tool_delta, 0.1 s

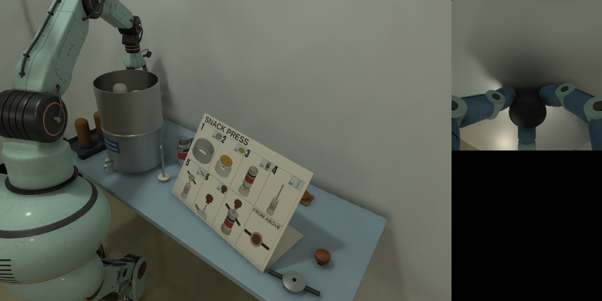R -367 530 1278, 0 100 1, 49 1 -87, 27, tips 0 -20 145, 19 11 146, -19 11 146. Base. Camera 727, 2 56 83, 100 -4 0

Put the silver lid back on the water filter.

R501499445500500500485t500526485i467481476m533481476
